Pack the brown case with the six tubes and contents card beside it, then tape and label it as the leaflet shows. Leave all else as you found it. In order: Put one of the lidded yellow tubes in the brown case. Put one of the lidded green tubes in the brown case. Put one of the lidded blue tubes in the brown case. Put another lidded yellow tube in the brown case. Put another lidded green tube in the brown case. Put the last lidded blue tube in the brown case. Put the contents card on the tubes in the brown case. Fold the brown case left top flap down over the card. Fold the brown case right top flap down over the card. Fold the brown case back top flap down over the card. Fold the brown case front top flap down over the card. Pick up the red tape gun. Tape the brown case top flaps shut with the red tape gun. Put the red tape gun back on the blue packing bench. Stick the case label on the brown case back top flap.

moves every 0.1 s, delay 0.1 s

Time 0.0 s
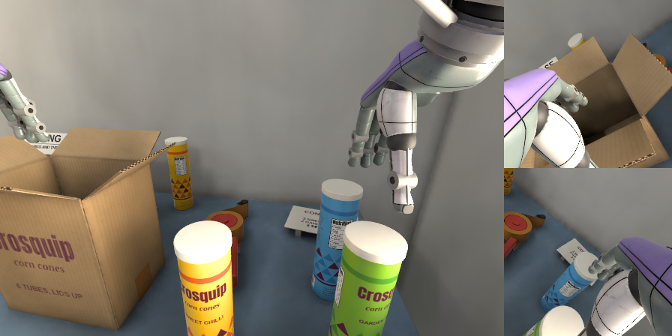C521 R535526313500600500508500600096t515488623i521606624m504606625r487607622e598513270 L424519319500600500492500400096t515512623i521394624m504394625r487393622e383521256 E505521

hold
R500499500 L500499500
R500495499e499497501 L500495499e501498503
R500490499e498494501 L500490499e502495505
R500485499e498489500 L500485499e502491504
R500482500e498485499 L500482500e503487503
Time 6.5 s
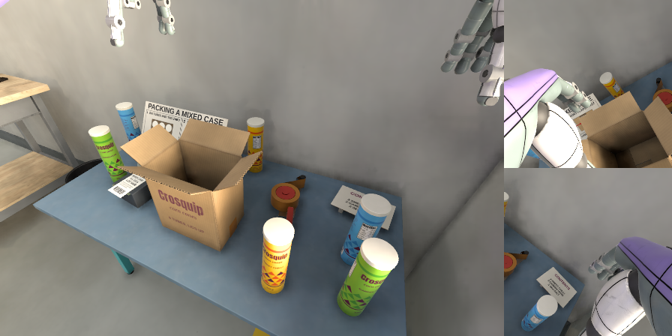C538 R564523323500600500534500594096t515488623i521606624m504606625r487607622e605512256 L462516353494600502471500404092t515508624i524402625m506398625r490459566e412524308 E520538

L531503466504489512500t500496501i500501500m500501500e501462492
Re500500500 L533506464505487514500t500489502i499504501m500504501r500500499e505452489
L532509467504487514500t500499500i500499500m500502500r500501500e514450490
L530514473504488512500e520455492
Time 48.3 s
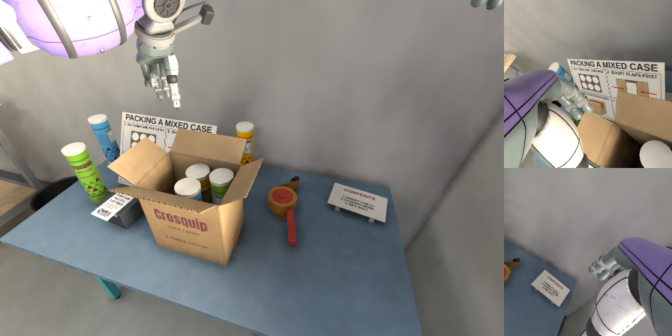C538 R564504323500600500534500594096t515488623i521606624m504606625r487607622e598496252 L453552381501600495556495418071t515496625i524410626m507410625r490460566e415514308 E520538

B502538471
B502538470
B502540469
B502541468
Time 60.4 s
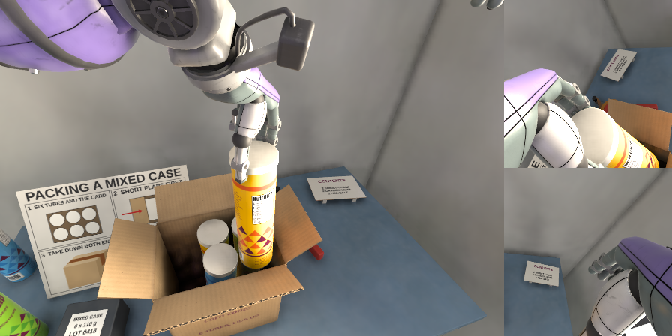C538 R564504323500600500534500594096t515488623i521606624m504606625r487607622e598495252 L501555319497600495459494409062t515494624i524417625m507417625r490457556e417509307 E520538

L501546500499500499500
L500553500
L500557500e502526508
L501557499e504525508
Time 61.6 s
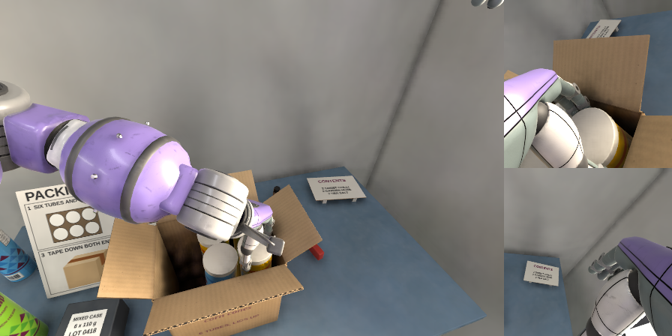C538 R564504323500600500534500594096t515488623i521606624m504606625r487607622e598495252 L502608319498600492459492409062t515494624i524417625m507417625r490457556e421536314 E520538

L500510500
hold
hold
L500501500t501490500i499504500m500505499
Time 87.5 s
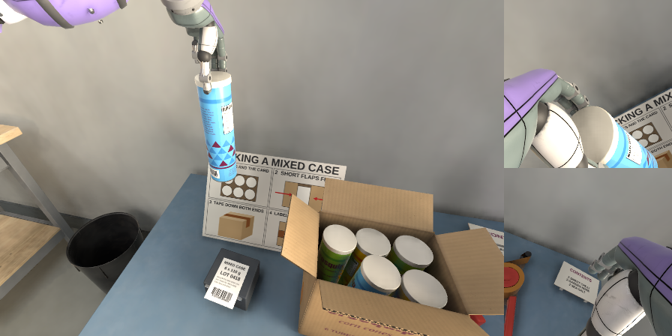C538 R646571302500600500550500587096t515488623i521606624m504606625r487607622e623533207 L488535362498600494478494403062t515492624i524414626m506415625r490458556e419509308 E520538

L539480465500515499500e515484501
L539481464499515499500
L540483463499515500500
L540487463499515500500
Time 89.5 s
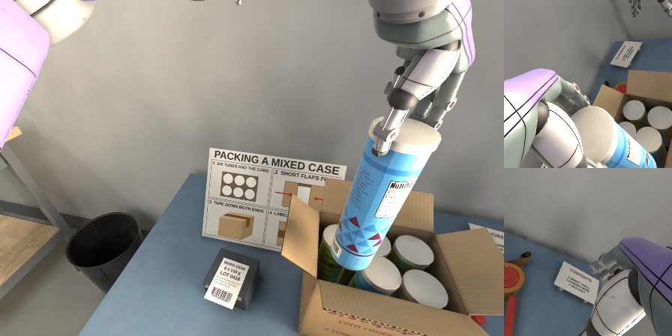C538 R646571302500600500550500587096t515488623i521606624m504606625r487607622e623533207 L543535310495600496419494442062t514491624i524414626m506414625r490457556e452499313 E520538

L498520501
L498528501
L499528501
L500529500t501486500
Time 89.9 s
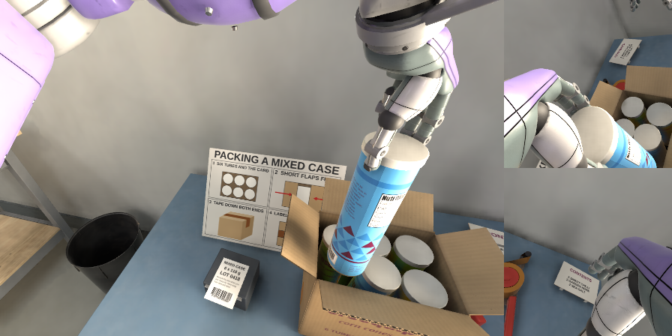C538 R646571302500600500550500587096t515488623i521606624m504606625r487607622e623533206 L543545311495600496419494442062t514491624i524414626m506414625r490457556e451503315 E520538

L500531500e501511504
L500534500e501511504
L500539500500500500500
L500549500499500501500
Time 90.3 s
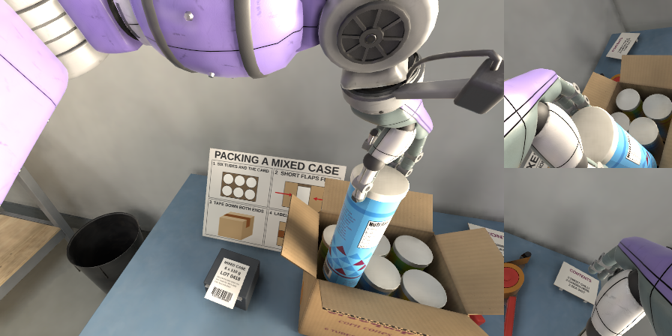C538 R646571302500600500550500587096t515488623i521606624m504606625r487607622e623533207 L543558311495600496419494442062t514492625i524414626m506415625r490457556e451510318 E520538

L501551500
L501556500500500501500
L501558500500500501500e507529506
L501555501499500501500t502486499e508528504
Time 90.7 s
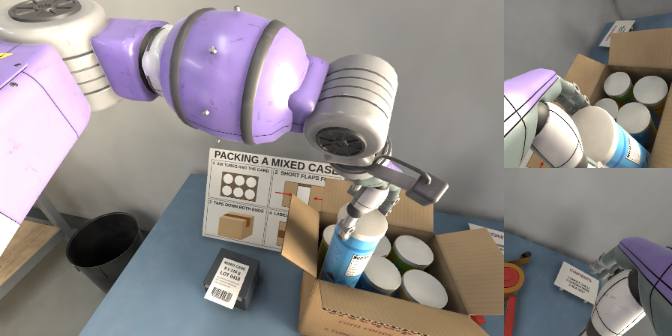C538 R646571302500600500550500587096t515488623i521606624m504606625r487607622e623533207 L543580311494600496419492442062t514491625i524414626m506415625r490457556e454521321 E520538

L500552500e507529503
L500543500e505526503
L500532500e504519501
L500526500
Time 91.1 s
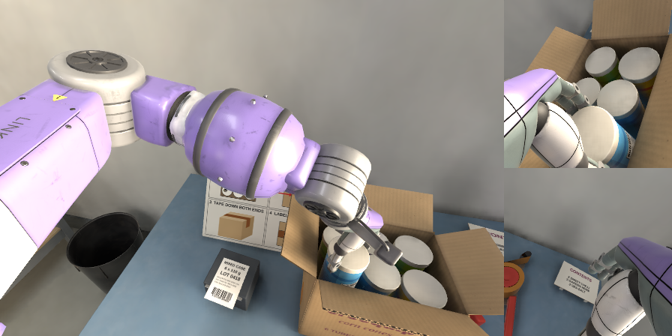C538 R646571302500600500550500587096t515488623i521606624m504606625r487607622e623533207 L543600311493600495419491442062t516491625i524414626m506415625r490457556e456532322 E520538

L500520500
L500520500
L500517500
L500511500
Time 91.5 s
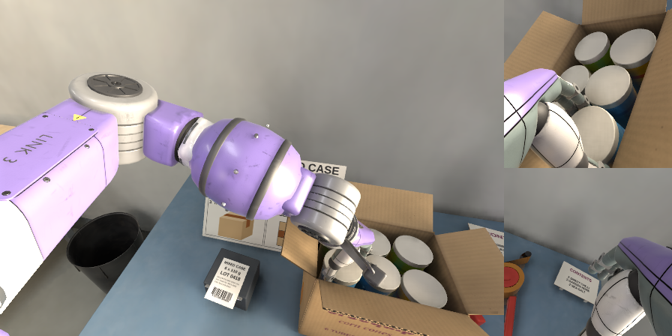C538 R646571302500600500550500587096t515488623i521606624m504606625r487607622e623533207 L543609311493600495419491442062t516491625i524414626m506415625r490457556e457538322 E520538

hold
hold
hold
Lt500493500i500503500m500504500
Lt501500500i500501500m500501500
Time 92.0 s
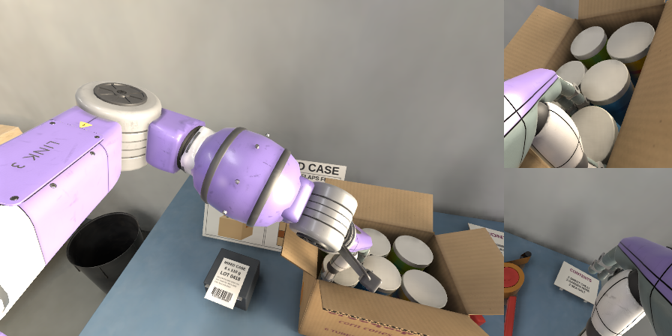C538 R646571302500600500550500587096t515488623i521606624m504606625r487607622e623533207 L543611311493600495419491442062t515491625i524414626m506414625r490457556e457538322 E520538

Lt500501500i500499500m500499500
Lt500502500i500498500m500498500
Lt500502500i500498500m500498500
Lt501503500i500497500m500497500
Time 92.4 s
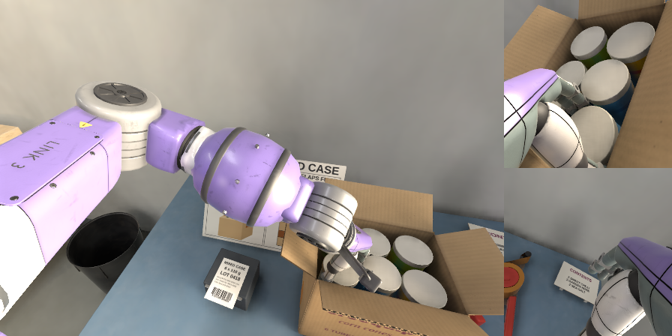C538 R646571302500600500550500587096t515488623i521606624m504606625r487607622e623533207 L543611311493600495419491442066t514493625i524412626m506412625r490457556e457538322 E520538

Lt501504500
Lt501505500
L499494499
L499484499t501505500
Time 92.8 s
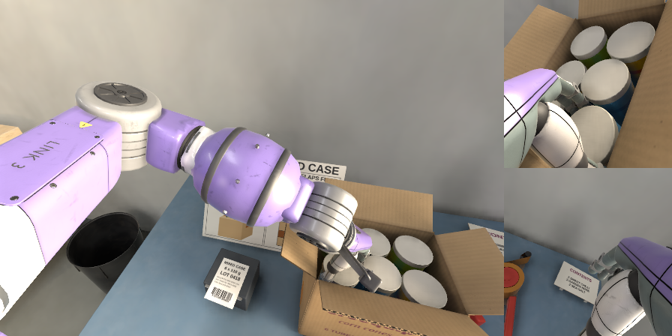C538 R646571302500600500550500587096t515488623i521606624m504606625r487607622e623533207 L543611311493600495419491442069t514494625i524410626m506410625r490457556e457538322 E520538

L500469500t502504499
L501457500i500501500e497470500
L500449500t501501500e497465498
L500446500t500499500r500502504e497466496
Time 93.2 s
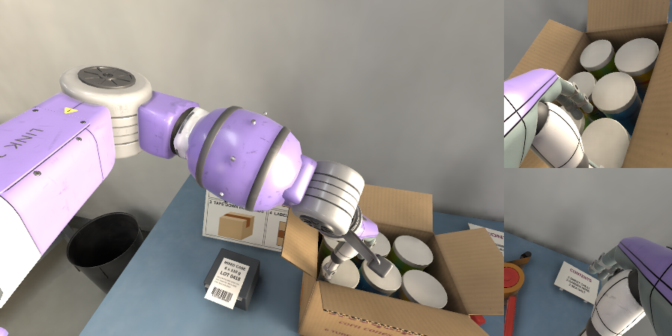C538 R646571302500600500550500587096t515488623i521606624m504606625r487607622e623533207 L543597311493600495419492442073t516498624i524410626m506410625r490457556e455527321 E520538

L500446500t499499500r500501505e495468495
L500447500t499499500r500501505e496470494
L500447501i500499500r500501505e496470493
L500449500r500501505
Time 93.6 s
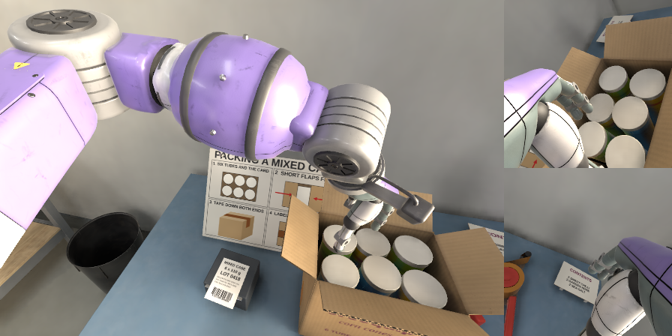C538 R646571302500600500550500587096t515488623i521606624m504606625r487607622e623533207 L543575311493600495419492442072t515497624i524410626m506410625r490458561e453515319 E520538

L500457500r500501504
L500466500
L500480500
hold
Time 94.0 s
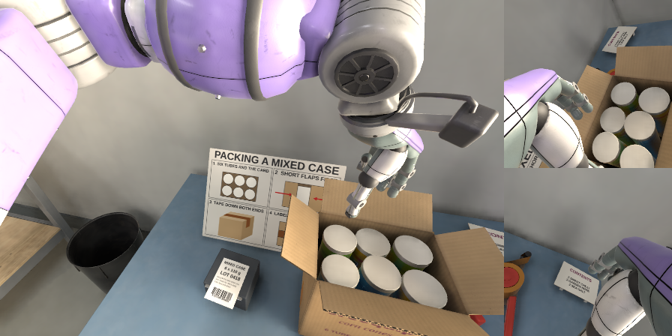C538 R646571302500600500550500587096t515488623i521606624m504606625r487607622e623533207 L543558311493600495419491442072t515497625i524409626m506410625r490460566e452508317 E520538

hold
L500500500
hold
B500499501
B500496504
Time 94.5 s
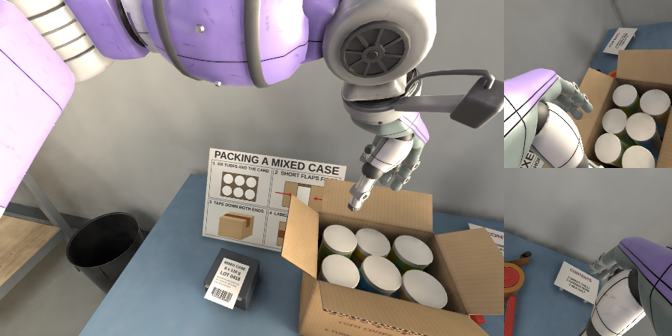C538 R646571302500600500550500587096t515488623i521606624m504606625r487607622e623533207 L543557311493600495419491442072t515497625i524409626m506410625r490460566e452508317 E520538

B500492508
B499488513
B499483518
B499479523
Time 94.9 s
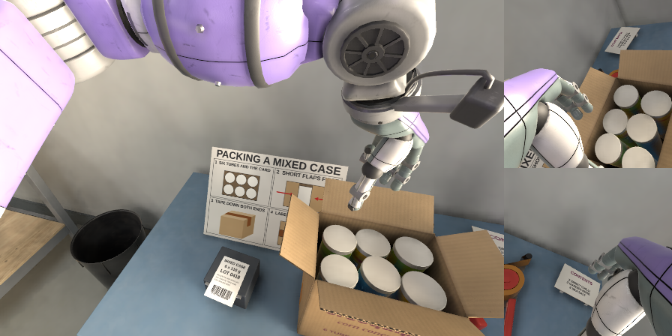C538 R646571302500600500550500587096t515488623i521606624m504606625r487607622e623533207 L543557311493600495419491442072t515497625i524409626m506410625r490460566e453508317 E520538

B500476526
B499473530
B499470533
B499467537
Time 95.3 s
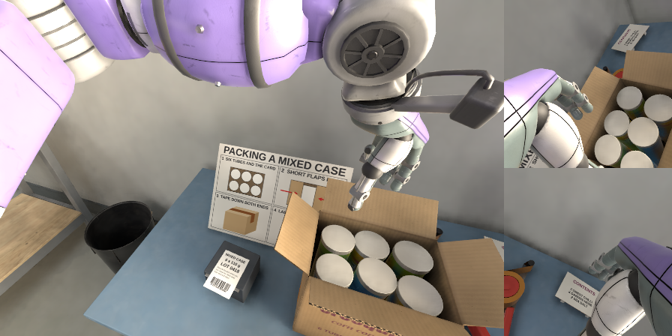C538 R646571302500600500550500587096t515488623i521606624m504606625r487607622e623533207 L543557311493600495419491442072t515497625i524409626m506410625r490460566e452508317 E520538

B500464539
B500463541
B499461543
B499460544
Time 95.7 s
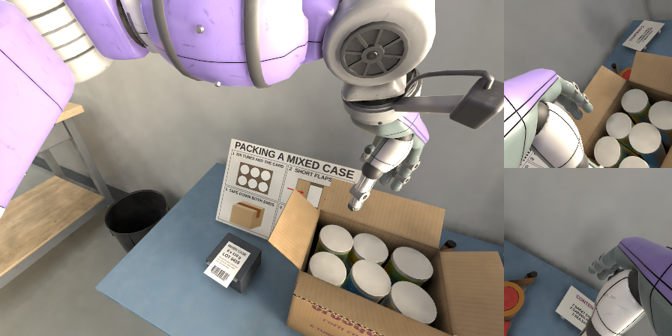C538 R646571302500600500550500587096t515488623i521606624m504606625r487607622e621533205 L543557311493600495419491442072t515497625i524409626m506410625r490460566e452508318 E520538

B499460544
L501500500 B500460544
B500460545
B499461543
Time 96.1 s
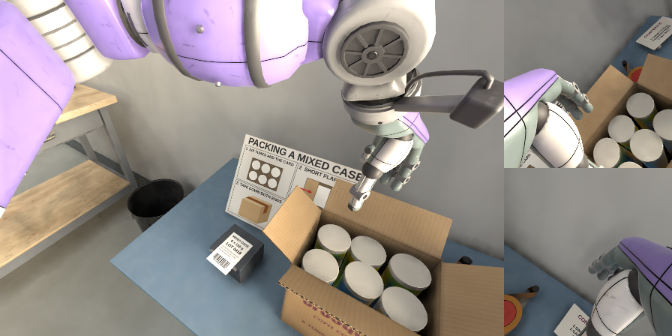C538 R646571302500600500550500587096t515488623i521606624m504606625r487607622e623533207 L543557311493600495419491442072t515497625i524409626m506410625r490460566e452508317 E520538

B499463541
B499465539
B500467537
B499468536
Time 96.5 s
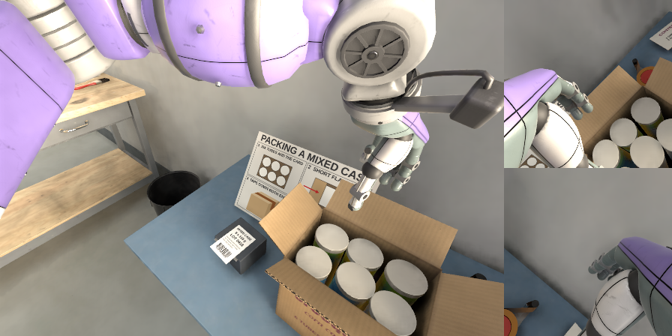C538 R646571302500600500550500587096t515488623i521606624m504606625r487607622e623533207 L543557311493600495419491442072t515497625i524409626m506410625r490460566e453508317 E520538

B499471532
B499475528
B500479524
B500483519
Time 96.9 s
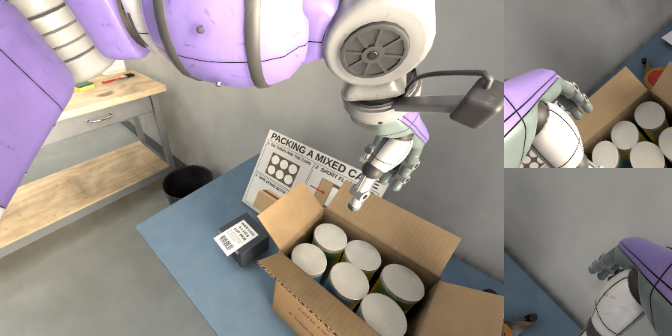C538 R646571302500600500550500587096t515488623i521606624m504606625r487607622e622533206 L543557311493600495419491442072t515497625i524409626m506410625r490460566e452508318 E520538

B499486515
B499490511
B499494506
hold
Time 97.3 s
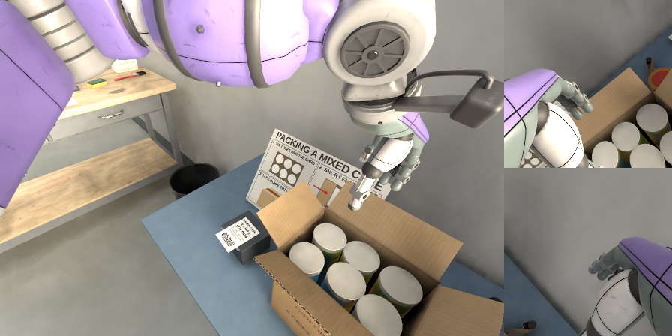C538 R646571302500600500550500587096t515488623i521606624m504606625r487607622e623533207 L543557311493600495419491442072t515497625i524409626m506410625r490460566e452508317 E520538

hold
hold
hold
hold
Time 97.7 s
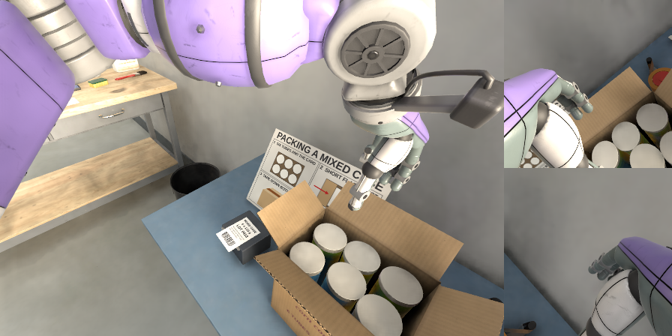C538 R646571302500600500550500587096t515488623i521606624m504606625r487607622e623533207 L543557311493600495419491442072t515497625i524409626m506410625r490460566e452508317 E520538

E499500
E485501
E456504
E421507
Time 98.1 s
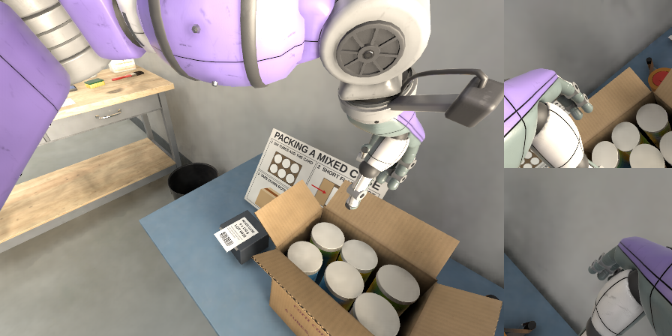C538 R642571309500600500545500589096t515488623i521606624m504606625r487607622e624533213 L539557313493600494422491438072t515497625i524409626m506410625r490460566e448508314 E517538

E390510
E373511
E373511
E394509
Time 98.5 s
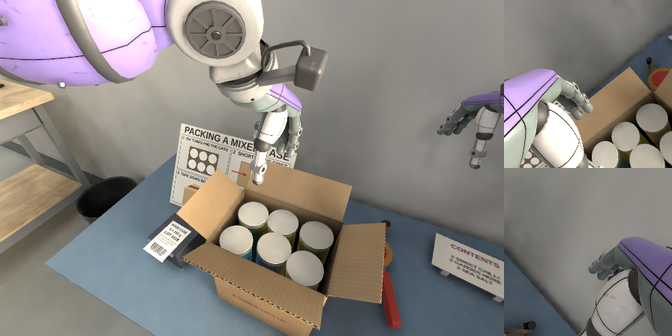C541 R590570366500600500499500600096t515488623i521606624m504606625r487607622e618532272 L496556322497600492459491409072t515497625i524409626m506410625r490460566e415507281 E489541

E428506
hold
hold
hold
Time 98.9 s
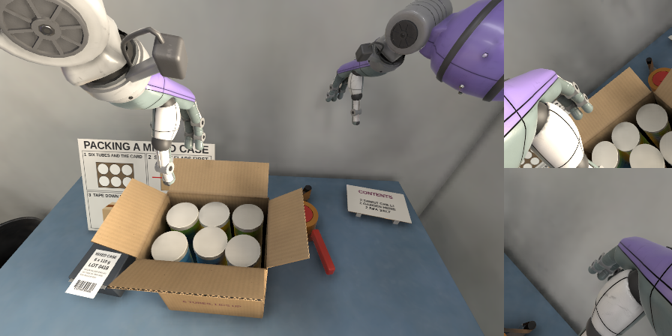C542 R554570384500600500475500597096t515488623i521606624m504606625r487607622e604532300 L474556318499600491483491402072t515497625i524409626m506410625r490460566e405507259 E475542

hold
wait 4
Ri501500500r500487501
Ri502500500m501500500r500460494
Ri502500500m502500500r502439468
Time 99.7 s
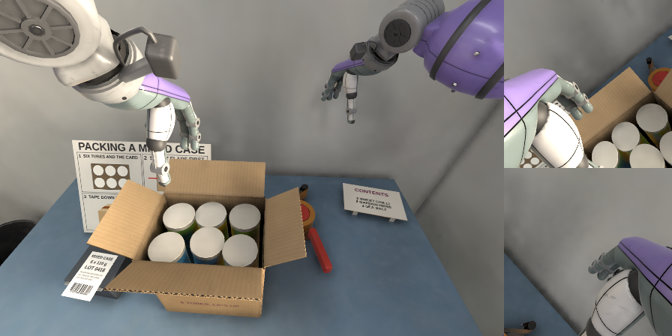C542 R553570384500600500474500597096t515488623i522605624m504606625r487590622e604532300 L473556318499600491483491402072t515497625i524409626m506410625r490460566e405507258 E475542

Rm502500500r503449451
Rr503476453
Rr501495474
Rr500500491
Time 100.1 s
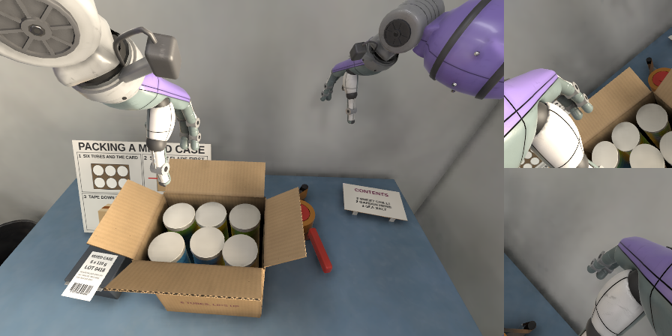C542 R553570384500600500474500597096t515488623i523606624m506606625r490540568e604532300 L473556318499600491483491402072t515497625i524409626m506410625r490460566e405507258 E475542

Rt500501500i501497501m500499500r500500497
R500504502499504503500t500506501i501490501m500493500 L492499499500499500500
R501510505497510508500t500511501i500485501m500488500 L482499498501497500500
R501515507495515511500t500514501i500488500m500488500 L468498496501494501500
